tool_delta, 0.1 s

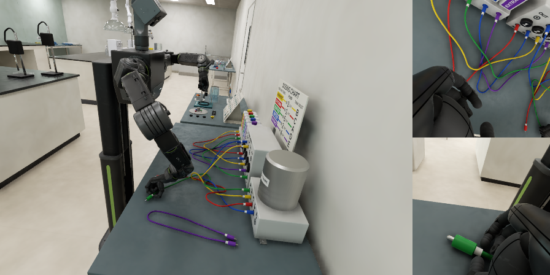R -175 628 734, -20 91 -36, -87 0 49, 7, tips 14 26 89, 15 53 91, 6 37 62, -9 34 55, -18 33 50. L -5 262 1309, -31 32 -90, -44 -88 -16, 11, tips 14 -23 91, 14 -56 92, 6 -37 62, -9 -33 55, -18 -33 50. Base. Camera 628, 4 41 91, 100 -9 0

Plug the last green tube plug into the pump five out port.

R499500502500500500496t500501500i500498499m500500501r500500499l501500499 L500500500500500500501t500500500i500500500m500501500r500500500l500500500 B500500500
